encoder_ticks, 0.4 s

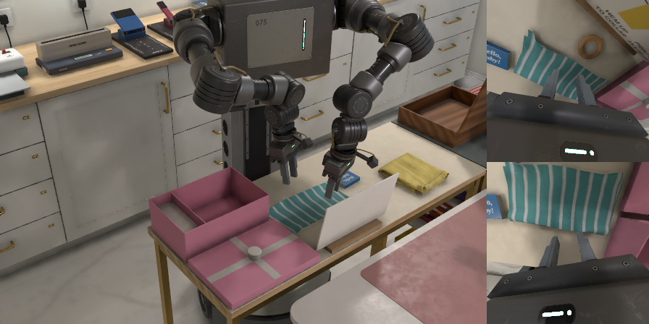R joints 89 10 -109 124 -71 -20 164, 387 -67 88, 11 10 -99, 61 -79 -1, 34. L joints 99 0 -125 89 -49 16 38, 493 18 87, -11 -10 -99, 61 -79 1, 34. Torso joints 770. Base. Camera 1704 -668 1053, -80 28 -54, 33 94 -1
3062,2165,803,3458,1242,1822,3912,34,3173,2052,623,3059,1491,2232,2479,34,770,0,0,2048

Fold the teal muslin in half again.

3058,2141,810,3430,1244,1833,3883,34,3174,2089,624,3094,1490,2212,2494,34,769,0,0,2015
